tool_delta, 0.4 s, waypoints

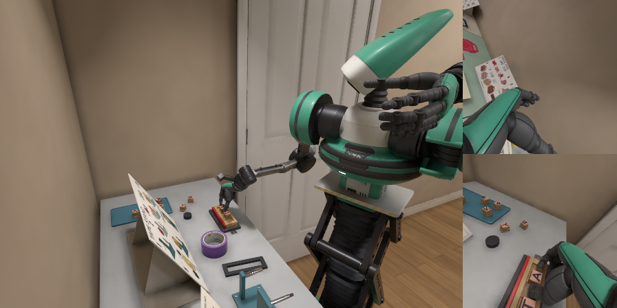R -42 662 1034, -26 96 -10, -35 0 94, 21, tips 15 22 124, 15 72 126, 6 43 72, -10 40 65, -22 39 58. L 246 84 463, -98 9 20, 18 -18 97, 96, tips 15 12 123, 21 -106 124, 4 -106 125, -13 -107 122, -28 -104 102. Base. Camera 718, 0 38 93, 100 1 0

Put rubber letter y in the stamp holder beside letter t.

R555538482491515524500t500500500i500500500m500500502r500500500l500500502 L500500500 B500500500
